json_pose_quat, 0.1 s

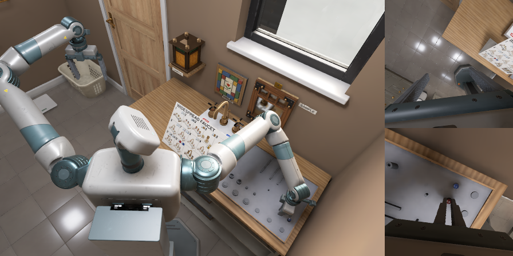R 118 -677 34, 0 0 -100, -90 44 0, 13. L 605 321 515, 0 0 -100, 0 -100 0, 128. Base. Camera -328 -185 1279, 63 -1 -78, 2 -100 2
{"right": {"position": [0.118, -0.677, 0.034], "rotation": [0.001, -0.527, 0.850, 0.001], "gripper": 0.013}, "left": {"position": [0.605, 0.321, 0.515], "rotation": [0.000, -1.000, 0.000, 0.001], "gripper": 0.128}, "base": [0.000, 0.000, 0.000]}

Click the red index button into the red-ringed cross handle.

{"right": {"position": [0.118, -0.677, 0.037], "gripper": 0.000}}
